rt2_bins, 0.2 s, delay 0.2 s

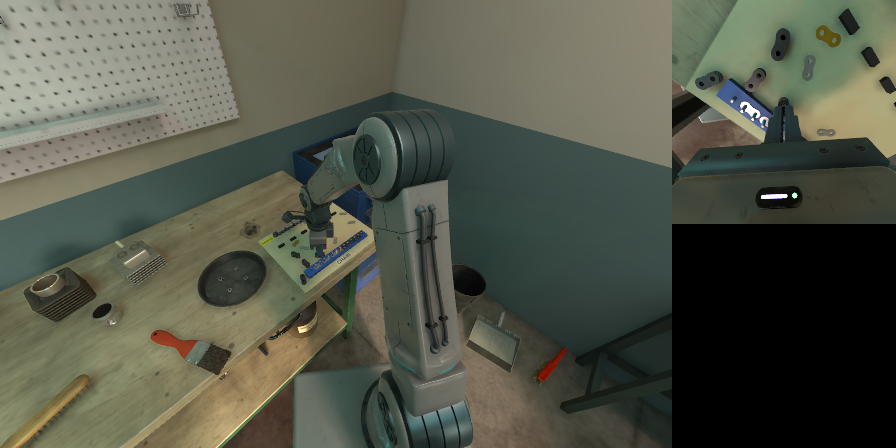R 503 139 42, 0 1 -100, 100 -7 0, 3. Base. Camera 5 141 643, 71 -8 -70, -11 -99 0

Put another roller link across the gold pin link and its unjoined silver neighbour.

0 129 129 127 128 128 128 240 128 128 128
